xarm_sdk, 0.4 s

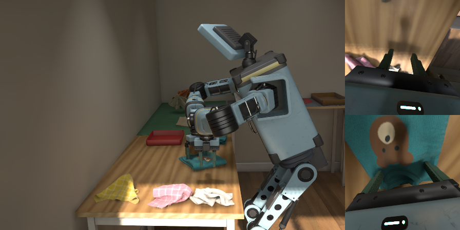R 375 -42 803, 0 1 -100, 84 54 0, 109. L 311 234 862, -1 0 -100, -100 3 1, 47. Base. Camera 253 1685 1430, 14 -97 -22, -99 -13 -6
right.set_servo_cartesian([375.2, -41.8, 802.5, 179.8, -0.4, 122.7])
right.set_gripper_position(846)
left.set_servo_cartesian([311.4, 233.6, 862.1, 179.6, 0.0, -92.0])
left.set_gripper_position(367)
base.move(0.0, 0.0, 0.0)

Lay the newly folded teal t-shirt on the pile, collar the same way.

right.set_servo_cartesian([386.3, -33.2, 801.4, 179.3, -0.3, 138.5])
left.set_servo_cartesian([311.6, 233.6, 861.7, 179.6, 0.0, -92.0])
